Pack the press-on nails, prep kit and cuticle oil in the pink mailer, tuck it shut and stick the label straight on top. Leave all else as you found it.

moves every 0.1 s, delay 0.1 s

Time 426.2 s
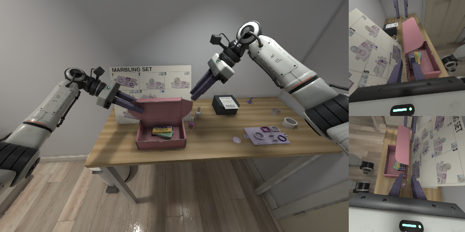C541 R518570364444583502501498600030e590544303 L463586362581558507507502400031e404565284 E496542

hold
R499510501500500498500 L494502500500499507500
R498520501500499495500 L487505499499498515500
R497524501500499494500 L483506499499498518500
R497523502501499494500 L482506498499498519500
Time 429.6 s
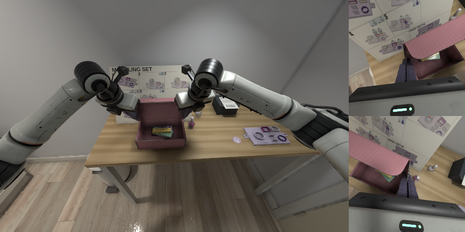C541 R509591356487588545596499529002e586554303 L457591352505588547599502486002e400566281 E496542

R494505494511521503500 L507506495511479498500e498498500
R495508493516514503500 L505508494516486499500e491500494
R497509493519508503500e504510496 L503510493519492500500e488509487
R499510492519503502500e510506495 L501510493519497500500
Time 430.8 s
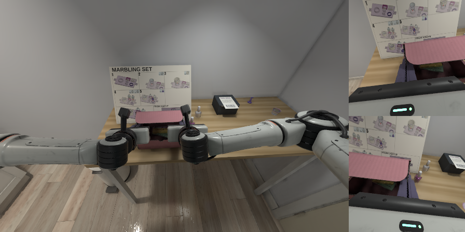C541 R508597351494554584600501506002e586554303 L459597347493554584600499509002e391548281 E496542

hold
hold
R500501500500500500515
hold
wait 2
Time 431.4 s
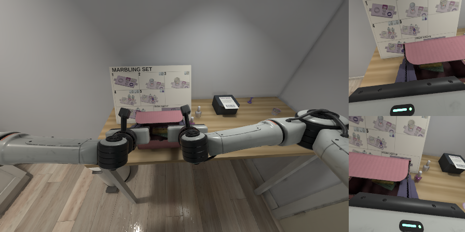C541 R508597351494554584600501506002e586554303 L459598347493554584600499509002e391548281 E496542

hold
hold
R500499496500499500500e501495501
R501497484499497500500e504485502
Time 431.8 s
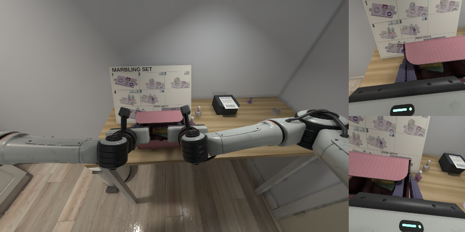C541 R508598350494555584600501506017e586554303 L459597347493555583600499509002e391547281 E496542

R505495477499493499500e514484498
R510494481498487499500e532486488
R514496489497481499500e551485476
R517495495497474499500e565482460
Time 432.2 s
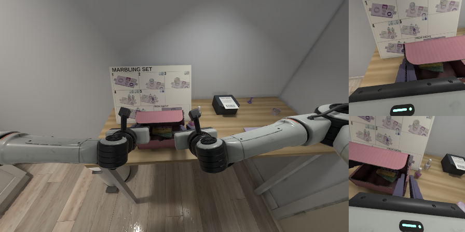C541 R511596342479557580597500525017e599546298 L459597347493555583600499509002e391547281 E496542

R518493499498470499507
R514485502498468499500
R509478503498470499517
R503475505499476500500
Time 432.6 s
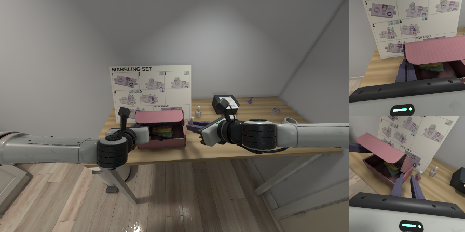C541 R517591342452560564579499561034e619539282 L459597347493555583600499509002e391547281 E496542

R500477506499482500500e506470489
R499479506499484499500
R499480506499484499508
R495482505499483499500e497496504
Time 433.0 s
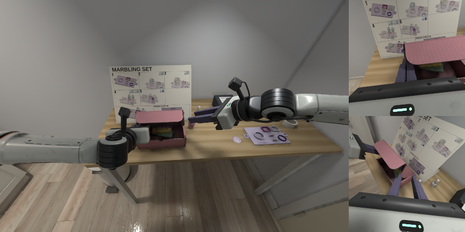C541 R518581344436561547559500581042e624526275 L460597347493555583600499509002e391547281 E496542

R489481504498482499500e494506511
R482483501496481499500e486505520
R469487500495482500500e475500530
R458492499493483500500
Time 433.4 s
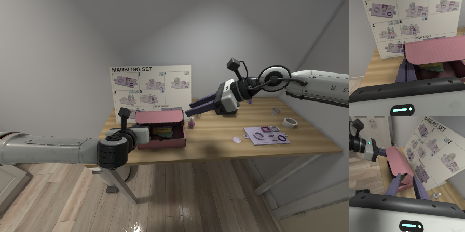C541 R509573346426564523533504594042e617526283 L459598347493555583600499509002e391547281 E496542

R454495499492485499500
R455497499492486499500
R458498499493486499500
R463500499495488499500
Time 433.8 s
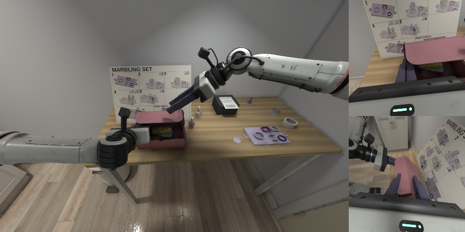C541 R490571345425566497510516598042e598527299 L459597347493555583600499509002e391547281 E496542

R471506499
R479511499500499500500
R483513499
R486511500 L500501500500500500515
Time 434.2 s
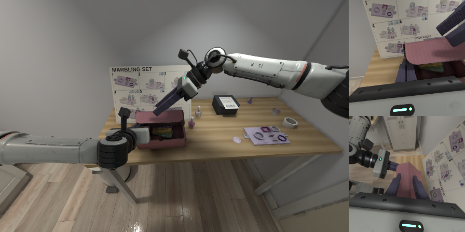C541 R479575344426566491505518598042e588529304 L459597347493555583600499509002e391547281 E496542

R493507501
R498502500
L500500501
L500498497
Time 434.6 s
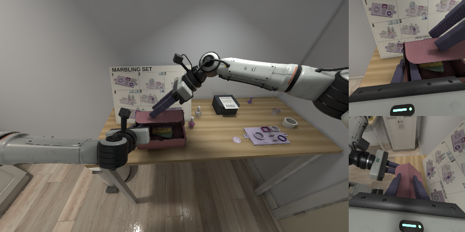C541 R477577344426566492505518598043e587530304 L459598347493555583600499509017e391547281 E496542

L500497485500503500500
L498496477499507501500
L494495479498512501500e474486477
R500501499501500500500 L490495486498518501500e462482461
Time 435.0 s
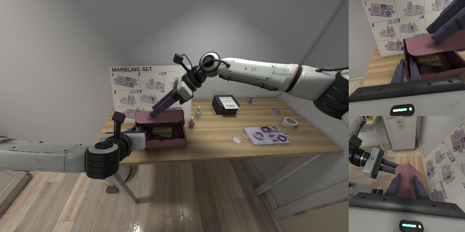C541 R477577344426566492505517598043e587530304 L459596340499556583600500501017e387547278 E496542

R500504497504500500500 L485496492497524501500e453479442
R501506494507500500500 L483496497497528501497e458479435
R501508493508500500500e508499497 L487495504498529500500e472481446
R501508493507500500500e509497496 L491496510498527500500e487478468
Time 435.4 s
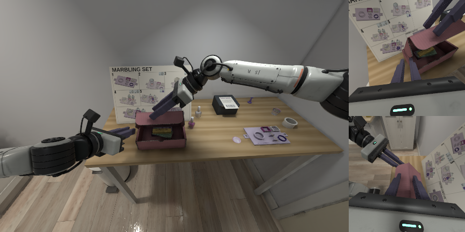C541 R477577343425566497505510599043e590530303 L453595337527559576594501465017e370538256 E496542

R500507495505500500500e506495497 L495495513499521500500e497479489
R500505497503500500500 L499496513499514500495e503480504
R501504498502499500500 L501498511499510501500e507480512
R501504498502499500500 L502499510499510501500e507481512
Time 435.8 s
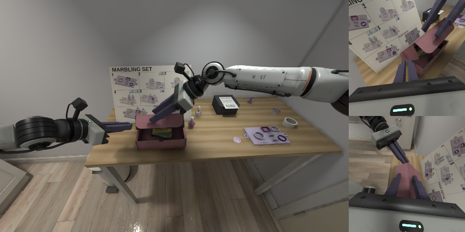C541 R477580341424565502505502600043e593528301 L451593343548560563579500439008e368527250 E496542

R500504497502500500500 L501500511499509501500e508486513
R500504497502500499500 L499499512500509501500
R500503497503500499500 L500498514500511501500
R500504497504500500500 L501499516499513501503
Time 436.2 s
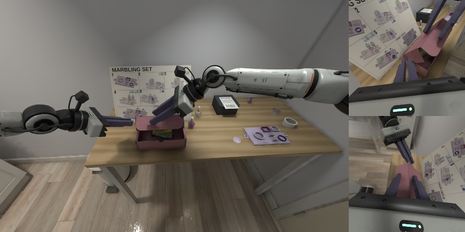C541 R477581340425566505505498600043e594528301 L451592349556562555569501428008e371525255 E496542

R500505497504500500500 L502499516499516501503
R500505497504500500500 L502498517499517501492
R501506496505500500500 L506499520499519501500
R501508495507500500500 L513502524499523502500
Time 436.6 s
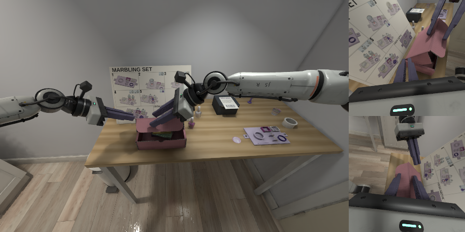C541 R478582339424565510505491599043e595527300 L451592355566563540552500415011e373532261 E496542

R500506496505500500500 L525506523500523501500
L536510519500519500500
R500501500500499500500 L540513516501516500500
L539514515501514501500
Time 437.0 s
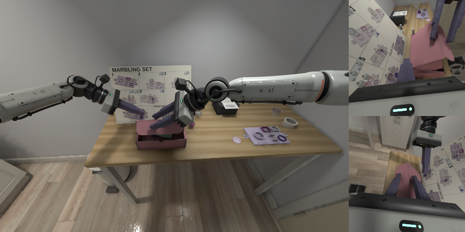C541 R478584338424564513505485599043e597526299 L466596365576564514519500402000e394540284 E496542

R500501500 L533516512500510501500
L524517507500505500500
L515517502501501500500
L510515498
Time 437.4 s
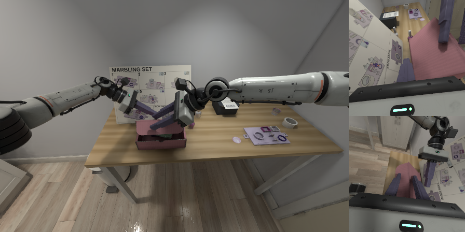C541 R478584338424563513505485599043e597526299 L478603368577564507509500400000e408546292 E496542

R500504501503500500500 L506511496
R500507502507500500500
R500510504507501500500
R499511506
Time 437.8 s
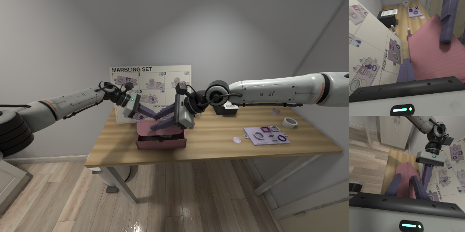C541 R478586338424562518505478597043e597525299 L479605367576564507509500400000e407547292 E496542

R499512508498500500497
R500512509493500499500
R501512506497500499500
R501512502506501500500
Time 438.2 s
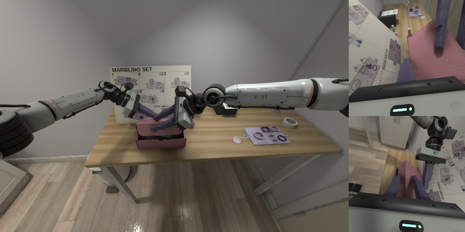C541 R477590340423562515504482598041e596530300 L479605367576564508509501400000e407547292 E496542

R501512499511501500500
R501509498511501500500
R501508497509500500500
R501507495509500500500e508517498
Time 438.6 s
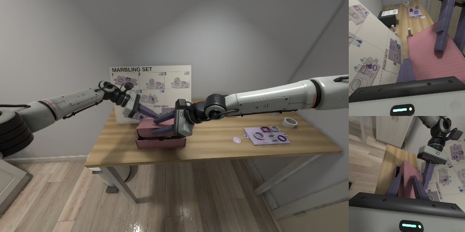C541 R477593339423559524505468595041e595525300 L479605367576564508509501400000e407547292 E496542

R501507495509500500500e514534496
R500504498506500500500
R500502500502500500500
hold
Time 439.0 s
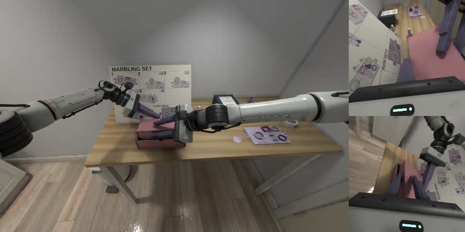C541 R478595338423556530505458591041e599534299 L479605367576564507509500400000e407546292 E496542

hold
R501498493499501500500
R501497487498501500500
R501505487
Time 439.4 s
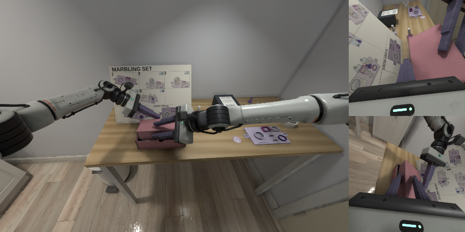C541 R478594336423556530506459591041e600534298 L479605367576564507509500400000e407546291 E496542

R500516491
R500522494
R500521496499499500503
R500517498
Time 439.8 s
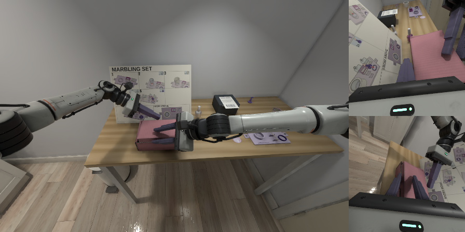C541 R478600332422555530506459591040e601542297 L479605367576564507509500400000e407546292 E496542

R501516501
R501510501
R500502500500501499503 L499498500
R500492499e498489502 L496490501
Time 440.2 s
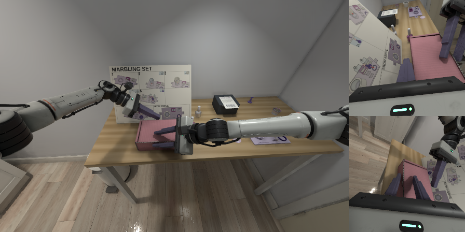C541 R478604332423556530506459591043e601545297 L479605367576564507509500400000e407546291 E496542

R501483499e499481502 L492480501
R504477499e503480499 L486476496
R509478500 L480478490
R512479501 L475478486
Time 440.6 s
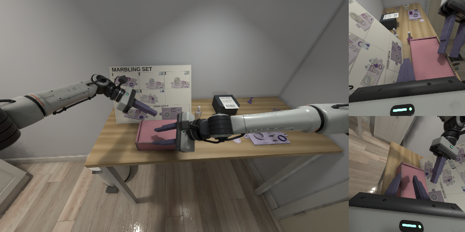C541 R480597331423556530506459591043e602540297 L474597366576564508509500400000e404543290 E496542

R514482501 L474480484
R516485503 L478484486
R515489503 L483488489
R510494502 L490494493
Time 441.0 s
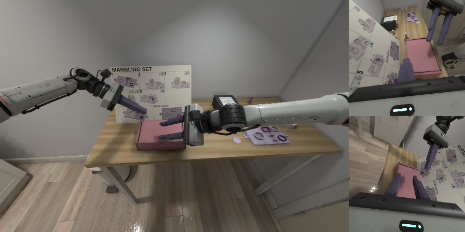C541 R487590333423556530506459591043e608529292 L463588359576564508510501400000e391538282 E496542

R505497501 L495498497
hold
L500499500
hold
